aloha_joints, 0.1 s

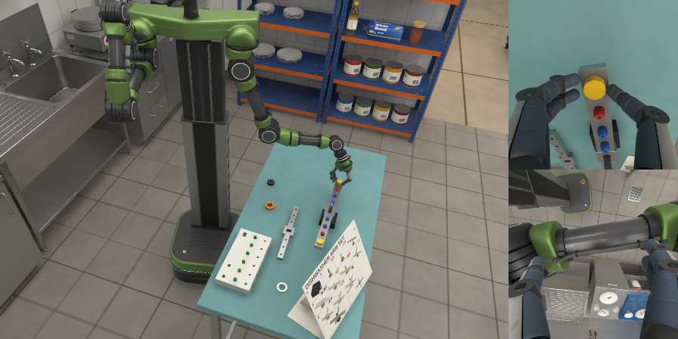R joints -4 81 128 -3 111 2, 253 -201 1659, 0 0 -100, 100 0 0, 126, tips 0 -75 146, 12 74 147, -12 74 147. L joints 93 16 71 25 -55 139, 93 755 951, -1 -2 -100, 50 87 -2, 34, tips 0 26 145, 12 -25 146, -12 -25 146. Torso joints 844. Base. Camera 1689 402 2451, -73 -5 -68, -9 100 3
[1.619, 0.274, 1.236, 0.431, -0.963, 2.426, 0.27, 0.000, 0.026, 0.145, 0.012, -0.025, 0.146, -0.012, -0.025, 0.146, -0.074, 1.414, 2.239, -0.050, 1.932, 0.040, 1.00, 0.000, -0.075, 0.146, 0.012, 0.074, 0.147, -0.012, 0.074, 0.147, 0.844, 0.000, 0.000, 0.000]

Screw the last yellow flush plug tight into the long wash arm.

[1.577, 0.239, 1.283, 0.182, -0.841, 2.854, 0.20, 0.000, 0.022, 0.145, 0.012, -0.020, 0.146, -0.012, -0.021, 0.146, -0.075, 1.414, 2.240, -0.051, 1.931, 0.039, 1.00, 0.000, -0.075, 0.146, 0.012, 0.074, 0.147, -0.012, 0.074, 0.147, 0.844, 0.000, 0.000, 0.000]
